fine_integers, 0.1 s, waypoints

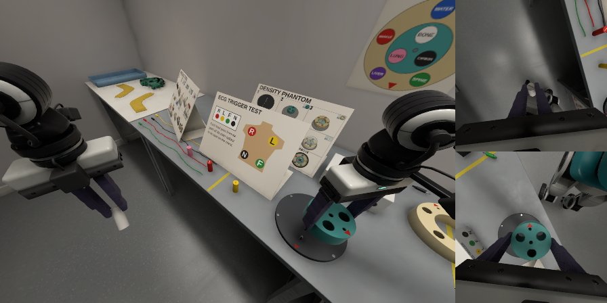R 322 -242 158, 0 1 -100, -17 99 1, 99. L 331 259 187, -1 0 -100, 53 -85 0, 20. Base. Head 0 41. Camera 154 0 513, 75 0 -66, 0 -100 0
32172,-24174,15824,2714,-31266,-114,9913,33142,25866,18726,-30186,-8661,105,2032,0,0,0,0,7196

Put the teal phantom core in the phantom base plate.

32162,-24106,15902,2830,-31248,-10,8598,33121,25928,18738,-30211,-8670,73,850,-172,8,-1168,-21,7214
